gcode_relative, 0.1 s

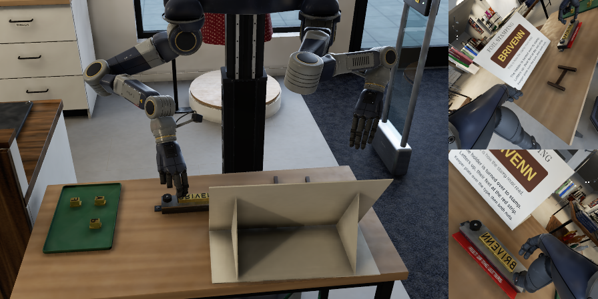R 420 -247 74, 0 -1 -100, 97 24 0, 37, tips 15 22 124, 24 73 125, 6 73 126, -10 40 66, -22 39 60. L 318 300 163, 0 0 -100, -86 50 0, 96, tips 15 12 123, 21 -106 124, 4 -106 125, -13 -107 122, -28 -104 102. Base. Camera 1561 -200 927, -84 6 -54, 8 100 -1

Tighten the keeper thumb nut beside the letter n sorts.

T1 G91 G1 X-0.7 Y22.8 Z0.9 A0.0 B0.0 C7.3 S37.4
